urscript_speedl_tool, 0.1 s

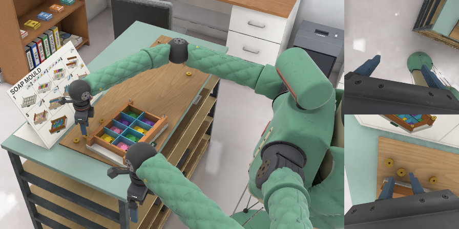R -314 1221 1203, 0 100 0, 1 0 100, 40. L -42 1026 700, 0 100 0, 32 0 95, 110. Base. Camera 1289, 3 68 73, 100 -5 0

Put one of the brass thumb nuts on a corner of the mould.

speedl(in_tool([-0.010, -0.006, 0.096, 0.00, 0.00, 0.00]), a=5) # right
rq_move(162) # right
speedl(in_tool([0.000, 0.000, 0.000, 0.00, 0.00, 0.00]), a=5) # left
rq_move(0) # left
set_base([0.000, 0.000, 0.00])
